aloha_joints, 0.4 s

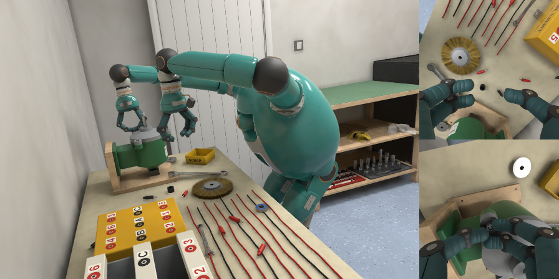R joints 128 40 -78 57 109 -98 -124, 608 -59 986, -7 9 -99, -99 15 8, 0, tips 0 -9 129, 12 12 132, -12 -1 127. L joints 129 84 -79 102 -69 100 79, 488 276 1018, 1 0 -100, 86 51 0, 38, tips 0 28 129, 12 -27 130, -12 -27 130. Torso joints 376. Base. Camera 631 1170 1282, -25 -92 -29, -95 29 -12
[2.256, 1.471, -1.382, 1.787, -1.201, 1.737, 1.374, 0.30, 0.000, 0.028, 0.129, 0.012, -0.027, 0.130, -0.012, -0.027, 0.130, 2.241, 0.705, -1.369, 1.001, 1.897, -1.705, -2.165, 0.00, 0.000, -0.009, 0.129, 0.012, 0.012, 0.132, -0.012, -0.001, 0.127, 0.376, 0.000, 0.000, 0.000]

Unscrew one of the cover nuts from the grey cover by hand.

[2.254, 1.472, -1.383, 1.787, -1.202, 1.734, 1.373, 0.30, 0.000, 0.028, 0.129, 0.012, -0.027, 0.130, -0.012, -0.027, 0.130, 2.204, 0.716, -1.301, 1.050, 1.848, -1.722, -2.922, 0.00, 0.000, -0.003, 0.126, 0.012, 0.004, 0.128, -0.012, -0.002, 0.126, 0.377, 0.000, 0.000, 0.000]
